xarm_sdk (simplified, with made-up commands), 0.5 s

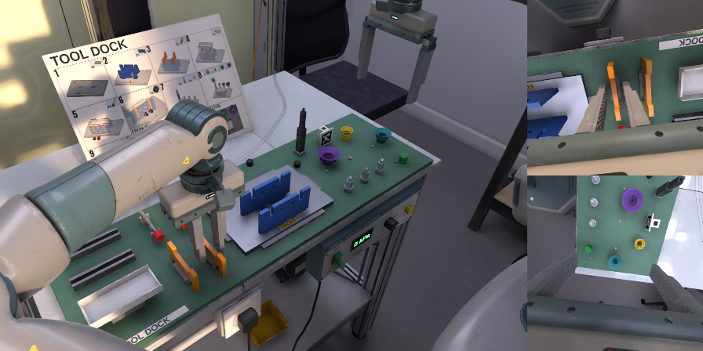R 554 -316 1051, 0 0 -100, 100 2 0, 128. L 495 184 902, 0 0 -100, -2 100 0, 28. Base. Camera 60 400 1485, 60 -46 -65, -60 -80 2
right.set_servo_cartesian([553.6, -315.6, 1050.6, -179.9, -0.2, 90.9])
right.set_gripper_position(850)
left.set_servo_cartesian([495.0, 184.2, 901.6, -179.8, 0.2, -178.9])
left.set_gripper_position(185)
base.move(0.0, 0.0, 0.0)

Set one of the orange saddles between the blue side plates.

left.set_servo_cartesian([495.2, 183.3, 900.4, -179.8, 0.2, -178.9])
left.set_gripper_position(0)
base.move(-0.1, 0.1, 0.0)
